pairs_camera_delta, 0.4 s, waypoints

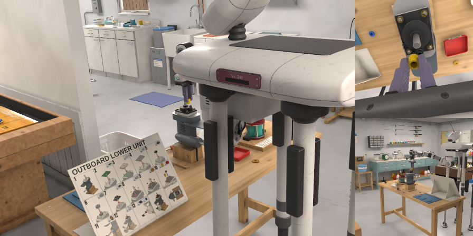R 49 -90 1844, 7 94 33, 71 -28 65, 17. Base. Camera 858, -7 -94 -33

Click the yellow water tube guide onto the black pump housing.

position x=+10 y=+2 z=+9 rotation rx=+0.2 ry=+0.1 rz=-0.3 grip=-17 | base forward=+0 left=+0 turn_left=+0.0
